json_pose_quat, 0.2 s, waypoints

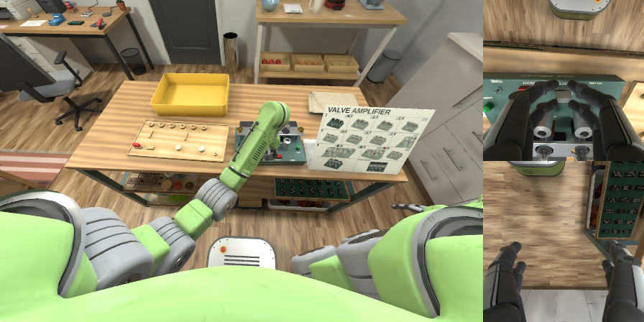R 217 -594 868, 0 0 -100, 100 3 0, 126, tips 18 -74 147, 18 74 147, -18 74 147, -18 -74 147. L 500 -83 878, 8 0 -100, -4 100 0, 13, tips 18 13 147, 18 -15 147, -18 -16 147, -18 16 146. Base. Camera 100 0 1480, 52 2 -86, 4 -100 0
{"right": {"position": [0.217, -0.594, 0.868], "rotation": [0.000, 0.696, 0.718, -0.001], "gripper": 0.126, "thumb": [0.018, -0.074, 0.147], "index": [0.018, 0.074, 0.147], "middle": [-0.018, 0.074, 0.147], "ring": [-0.018, -0.074, 0.147]}, "left": {"position": [0.500, -0.083, 0.878], "rotation": [0.042, -0.019, 0.999, 0.000], "gripper": 0.013, "thumb": [0.018, 0.013, 0.147], "index": [0.018, -0.015, 0.147], "middle": [-0.018, -0.016, 0.147], "ring": [-0.018, 0.016, 0.146]}, "base": [0.000, 0.000, 0.000]}

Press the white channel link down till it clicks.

{"left": {"position": [0.498, -0.082, 0.863], "gripper": 0.008, "thumb": [0.018, 0.010, 0.146], "index": [0.018, -0.013, 0.146], "middle": [-0.018, -0.013, 0.146], "ring": [-0.018, 0.013, 0.145]}}
